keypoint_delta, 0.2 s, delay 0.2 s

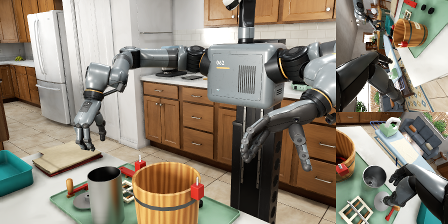R -245 325 850, 11 98 16, -46 19 -87, 43, tips 17 15 124, 26 74 125, 6 74 125, -13 40 67. L 217 256 539, -34 71 -62, 88 0 -48, 96, tips 17 13 122, 29 -106 123, 6 -107 125, -18 -107 121. Camera 576, -1 26 97, 100 3 0

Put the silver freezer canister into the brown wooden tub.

R496529403515494491520495534t500511499i499494499m500494499r500500499 L500500500499501500499500500i500500500m500500500
